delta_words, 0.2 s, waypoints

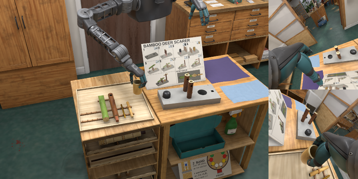R 7 926 1345, -1 100 0, 92 1 -39, 48, tips 15 14 124, 22 77 126, 4 78 125, -12 70 121. L 367 626 1570, 0 100 0, -54 0 84, 96, tips 15 12 123, 21 -106 124, 4 -106 125, -13 -107 122. Base. Camera 1786, -1 58 81, 100 2 0

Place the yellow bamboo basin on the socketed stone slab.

R right 9 up 36 tipnear 2 ccw 3 tipleft 1 close 15t501517497i499487498m501494499r500499500 L right 0 B500500500
